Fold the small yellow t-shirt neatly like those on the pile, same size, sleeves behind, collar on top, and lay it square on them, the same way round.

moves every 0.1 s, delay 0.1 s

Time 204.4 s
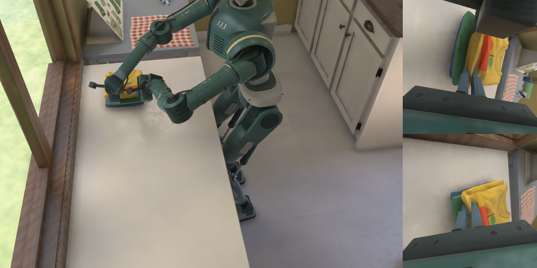C546 R406805608476578558487438578008e462738633 L431806612453573551488438578008e485741520

L501502500
R499501501500500500505 L501501500499500499505
R499500502 L500501501
R499499502499500500500 L500500502499500500503
R500498502 L500498501499500500500
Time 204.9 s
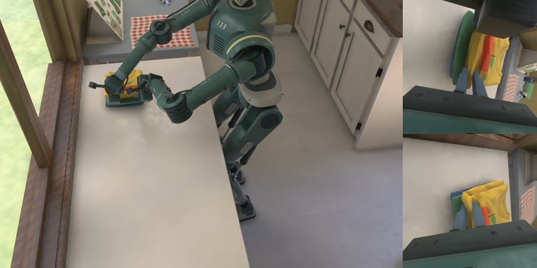C546 R406805608476578558487438578013e462738633 L432806612454573550487439578016e485741520

R500498501499500500508 L500497501499500500506
R500498501499500499500 L500497501499500499500
R500498501498500499506 L500497501498500499506
R500497501 L500498501498500500500
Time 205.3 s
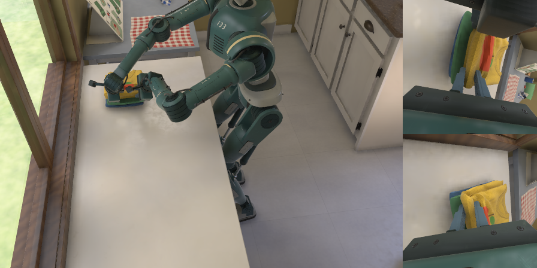C546 R406804609477579556487440579026e460736636 L432805613454574549487440579026e484740521

R500497500499500500506 L500498501498500500505
R500498500498500500500 L500498500
R500499500 L500498500498500500500
R500499499497500500500 L500499498497500500500
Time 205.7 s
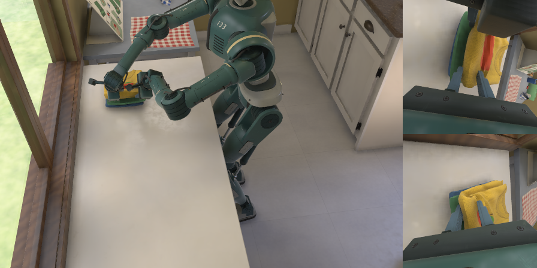C546 R406803609477581554487442580033e459735638 L432804613454576547487442580033e483739521

R501500495495500499500 L500500496496500499503
R501500492495501499500 L501500492495500499500
R501501489495500499503 L501500489494500499500
R502501486494500499500 L502501486494500499500
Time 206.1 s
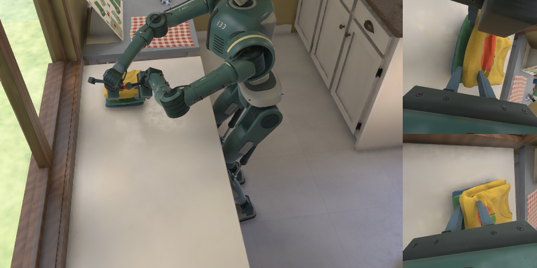C546 R406803606478584549487447584033e458734640 L432804611455579542486448584036e483737522

R502501486494500499500 L502501487494500499500e499489497
R502500487494500499500 L502500487494500499500
R502500487493500499500 L501499487494500499500
R501498487493500499500 L502499486493500499500
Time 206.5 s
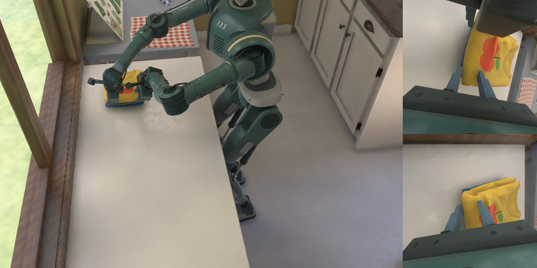C546 R407803601479589541486455588036e458733639 L433804605456583535486455588036e482733521

R501497486493500499500 L502498486493500499500
R501497488493500499500 L502497488493500499500
R502496490494500499500 L501495490493500499500
R501494492494500499500 L501493493493500499500
